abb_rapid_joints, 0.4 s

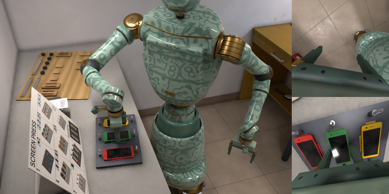R joints 74 21 -71 90 107 -122 157, 514 -87 837, -1 0 -100, -79 -61 0, 54. L joints -41 27 5 98 43 -55 13, 83 406 527, 1 0 -100, 0 -100 0, 110. Torso joints 265. Base. Camera 1240 459 1744, -69 -38 -61, -48 87 0
T_ROB_R: MoveAbsJ [74.0,21.4,-70.6,90.0,107.2,-121.6,156.9], vmax, fine, tool0;
T_ROB_R: g_MoveTo 54.2;
T_ROB_L: MoveAbsJ [-41.1,27.0,5.4,97.5,43.1,-54.8,12.7], vmax, fine, tool0;
T_ROB_L: g_MoveTo 110.0;
Set_torso [265.1];
Set_base [0.0,0.0,0.0];

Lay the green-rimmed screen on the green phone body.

T_ROB_R: MoveAbsJ [73.4,21.5,-70.4,90.1,105.6,-120.7,156.7], vmax, fine, tool0;
T_ROB_R: g_MoveTo 51.3;
Set_base [-0.1,0.0,0.0];
